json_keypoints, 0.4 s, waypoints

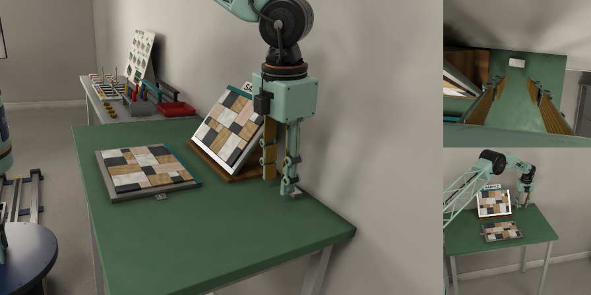R 749 -801 57, 14 1 -99, -5 -100 -2, 60. Base. Camera 309 -1283 384, 46 80 -38, 88 -47 8
{"arm": {"points": [731.8, -802.0, 175.7, 751.1, -760.7, 57.7, 747.3, -840.9, 56.3]}, "base": [0.0, 0.0, 0.000]}

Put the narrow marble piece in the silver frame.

{"arm": {"points": [776.7, -794.4, 168.6, 803.4, -755.5, 51.2, 798.8, -835.7, 51.1]}}
